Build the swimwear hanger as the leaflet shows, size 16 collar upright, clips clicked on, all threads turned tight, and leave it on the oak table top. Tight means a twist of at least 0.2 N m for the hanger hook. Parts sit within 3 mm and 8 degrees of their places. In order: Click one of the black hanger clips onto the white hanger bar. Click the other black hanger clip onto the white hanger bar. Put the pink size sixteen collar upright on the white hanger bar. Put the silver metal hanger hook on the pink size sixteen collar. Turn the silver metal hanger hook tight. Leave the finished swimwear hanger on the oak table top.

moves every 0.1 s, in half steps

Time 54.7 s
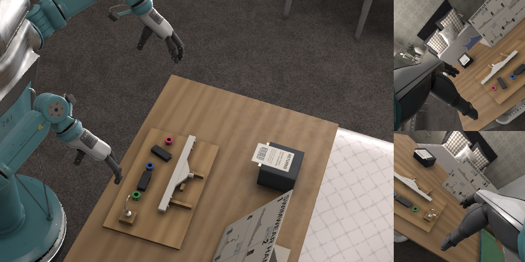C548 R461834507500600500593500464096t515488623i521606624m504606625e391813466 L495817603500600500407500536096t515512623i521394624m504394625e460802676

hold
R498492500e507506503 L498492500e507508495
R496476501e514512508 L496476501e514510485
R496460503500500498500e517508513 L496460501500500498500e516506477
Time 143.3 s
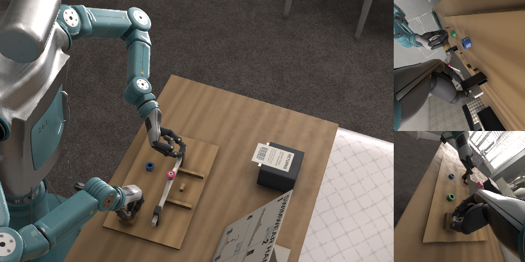C548 R479888512500600499570500571011t515530625i524556626m506557625e414831442 L514879566589537474528499596010t519470624i518436625m506455563e470850672

hold
Rm499495498
Rt503514496
R502498500
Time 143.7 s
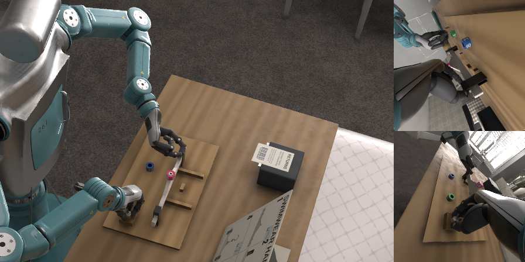C548 R479888512500600499570500571010t514531625i525555626m506557625e414831442 L514879566589537474528499596010t519470624i518436625m506455563e470850672

R502496500
R502492500
R500488500
R500480500
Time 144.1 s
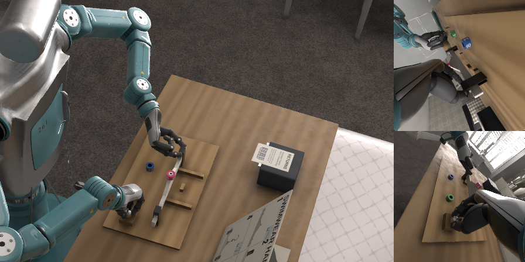C548 R479886512500600500570500571010t515531625i525556626m506557625e414831442 L514879566589537474528499596010t519470624i518436625m506455563e470850672

R502470502500498500500
R509462507500488500500
R520454518500470500500i497491497
R535448531500450500500
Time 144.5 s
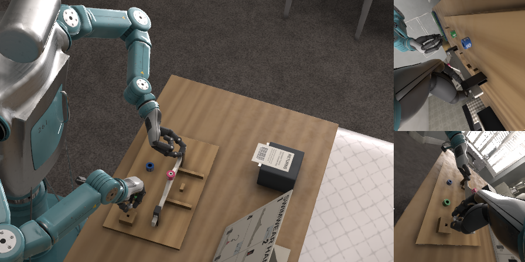C548 R481878514501600500562500578010t515531625i525556626m506556625e417828443 L514879566589537474528499596010t519471624i518436625m506455563e470850672

R548448541500432502500t503515496
R557452550500420502500t503517495i497490496m500494497
R558458554500414500500t503519494i497489496
R558462556500412498500m500493497
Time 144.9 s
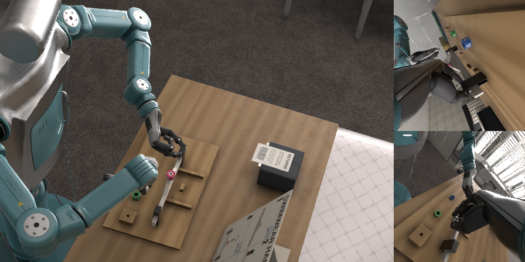C548 R492868524500600500513500599010t515531625i524556626m506556625e437826455 L514879566589537475528499596010t519471624i518436625m506455563e470851672

R560470556500410498500e607480620
R558478552500416500500e596472633
R553486547500424500500
R542496538500438500500
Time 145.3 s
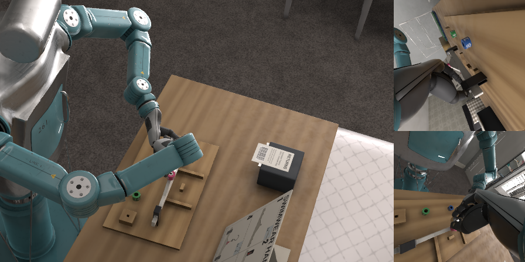C548 R503863535500600501453499589010t515531625i524556626m506556625e457822482 L514879566589537475528499596010t519471624i518436625m506455563e470851672

R529508525500458498500
R517516512498476498500
R508516503t503517495m500495498
R504510500t503514496i498491497m500496498
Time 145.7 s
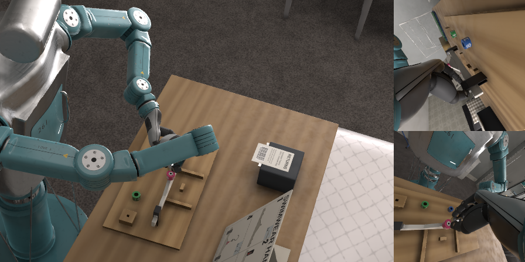C548 R507865539500600501435499576010t515531625i524556626m506556625e461820498 L514879566589537474528499596010t519471624i518436625m506455563e470851672

R502506498
hold
hold
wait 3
R502504500
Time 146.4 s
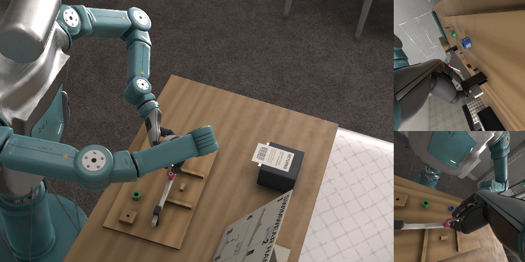C548 R507865539500600500436500577010t515531625i524556627m506556625e461821497 L514879566589537474528499596010t519471624i518436625m506455563e470851672

R502508500
R502512500
R500512498
R500512498
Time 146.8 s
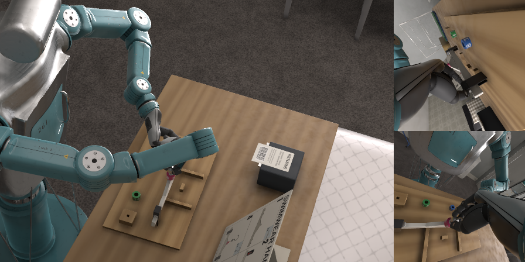C548 R507867538500600501436500577010t515531625i524556627m506556625e461822497 L514879566589537474528499596010t519470624i518436625m506455563e470851672

R500512500
R502510502
R502508500
hold
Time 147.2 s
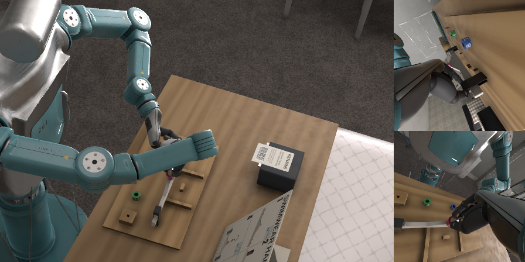C548 R507869538500600500436500577010t515531625i524556627m506556625e461823498 L514879566589537474528499596010t519470624i519436625m506455563e470851672

R500504500
Rt502517495i498489496
R502500500t503519494i497488495m500494497
R502500500
hold
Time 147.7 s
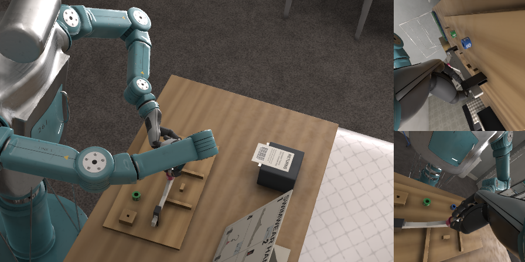C548 R507869538500600500436500577010t515531625i524556626m506556625e461823498 L514879566589537474528499596010t519470624i518436625m506455563e470851672

hold
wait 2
R500500500500522500500
R500500500500550500500
R502502500500580500500
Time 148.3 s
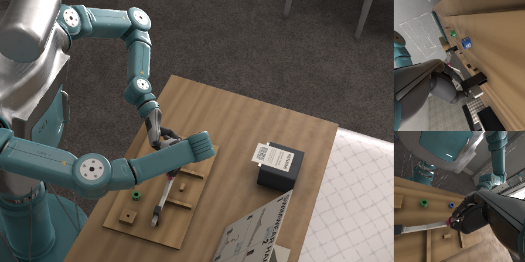C548 R507869539500600500449500586010t515531625i524556626m506556625e459824491 L514879566589537474528499596010t519471624i519436625m506455563e470851672

R502502502500600500500e455516392
R502500500500610500500
R502500500502610500500
R502500502504604500500
